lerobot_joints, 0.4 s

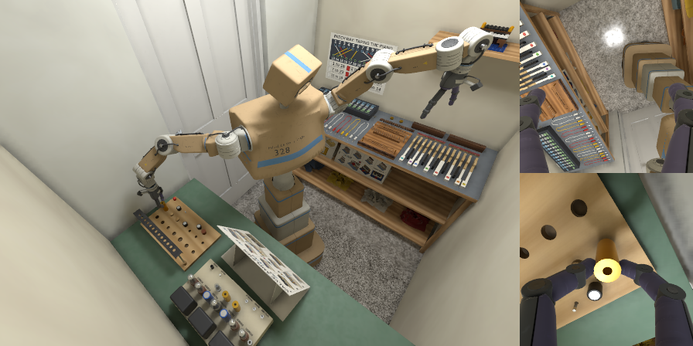R joints 94 135 -146 53 -41 27 -142, -235 -669 84, 0 0 -100, -96 28 0, 19, tips 0 -17 145, 0 19 146. L joints 148 2 146 44 -44 113 -161, 387 436 647, 0 0 -100, 0 -100 0, 126, tips 0 75 146, 0 -74 147. Torso joints 625. Base. Camera 798 -489 1227, -61 27 -74, 47 88 -7
{"right_j1.pos": 93.8, "right_j2.pos": 134.6, "right_j3.pos": -146.1, "right_j4.pos": 53.1, "right_j5.pos": -41.4, "right_j6.pos": 26.7, "right_j7.pos": -141.7, "right_grip.pos": 15, "right_thumb_x.pos": 0.0, "right_thumb_y.pos": -17.3, "right_thumb_z.pos": 144.8, "right_index_x.pos": 0.0, "right_index_y.pos": 18.7, "right_index_z.pos": 145.8, "left_j1.pos": 147.8, "left_j2.pos": 2.0, "left_j3.pos": 146.4, "left_j4.pos": 43.8, "left_j5.pos": -43.7, "left_j6.pos": 113.3, "left_j7.pos": -161.4, "left_grip.pos": 100, "left_thumb_x.pos": 0.0, "left_thumb_y.pos": 74.6, "left_thumb_z.pos": 146.0, "left_index_x.pos": 0.0, "left_index_y.pos": -74.1, "left_index_z.pos": 146.5, "t1.pos": 625.2, "forward.pos": 0.0, "left.pos": 0.0, "turn_left.pos": 0.0}

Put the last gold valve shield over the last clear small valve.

{"right_j1.pos": 80.0, "right_j2.pos": 138.5, "right_j3.pos": -132.5, "right_j4.pos": 70.1, "right_j5.pos": -44.2, "right_j6.pos": 22.3, "right_j7.pos": -136.1, "right_grip.pos": 4, "right_thumb_x.pos": 0.0, "right_thumb_y.pos": 18.7, "right_thumb_z.pos": 122.4, "right_index_x.pos": 0.0, "right_index_y.pos": -32.2, "right_index_z.pos": 108.1, "left_j1.pos": 147.7, "left_j2.pos": 2.0, "left_j3.pos": 146.4, "left_j4.pos": 43.8, "left_j5.pos": -43.7, "left_j6.pos": 113.3, "left_j7.pos": -161.4, "left_grip.pos": 100, "left_thumb_x.pos": 0.0, "left_thumb_y.pos": 74.6, "left_thumb_z.pos": 146.0, "left_index_x.pos": 0.0, "left_index_y.pos": -74.1, "left_index_z.pos": 146.5, "t1.pos": 625.3, "forward.pos": 0.1, "left.pos": 0.0, "turn_left.pos": 0.0}
